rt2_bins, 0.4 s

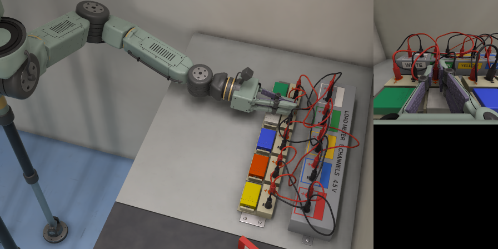R 904 42 53, 94 -32 -7, -32 -95 1, 12. Base. Camera 621 -873 1084, 1 64 -77, 100 -2 -1

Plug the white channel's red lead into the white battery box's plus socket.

0 128 128 128 128 128 128 209 128 128 128
